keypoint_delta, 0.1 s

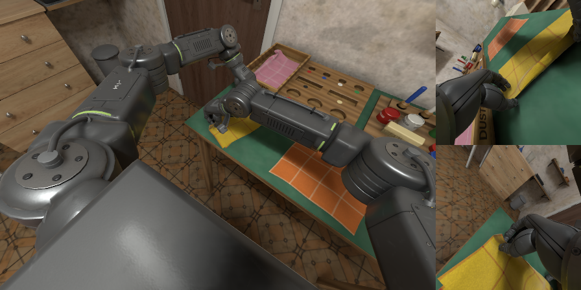R -12 462 385, 4 99 10, -77 -3 64, 0, tips 16 31 105, 18 42 101, 4 38 98, -10 50 102, -24 52 92. L 97 463 524, 7 100 3, -77 4 63, 31, tips 16 -31 105, 18 -74 105, 4 -74 105, -11 -74 102, -23 -76 91. Base. Head 34 57. Camera 1279, 0 84 54, 100 0 0

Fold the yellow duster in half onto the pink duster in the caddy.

R500500500t501510497i498492495m500500500r500500500l500500500 L501503500503500497496500502t500500500i500500500m500500500r500501500l500500500 B500500500
